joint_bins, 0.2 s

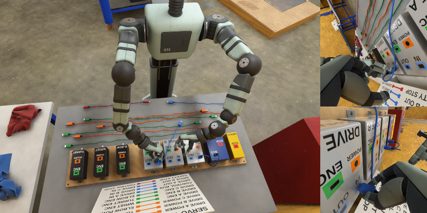R joints 103 5 -10 77 -51 13 -104, 620 -139 917, 69 3 -72, -1 100 2, 3, tips 11 29 104, 13 53 105, 6 38 53, -8 36 47. L joints 101 11 33 69 -26 -28 -147, 605 -32 990, 66 -50 -57, 67 73 14, 21, tips 12 -16 104, 13 -62 105, 6 -37 62, -8 -34 55. Torso joints 816. Base. Camera 791 -182 1778, -48 10 -87, 13 99 4

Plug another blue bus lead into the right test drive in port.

128 128 128 127 128 128 128 0 128 128 128 128 128 128 128 128 128 128 128 128 128 128 128 127 128 128 128 65 128 128 128 128 128 128 128 128 128 128 128 128 128 128 128 128
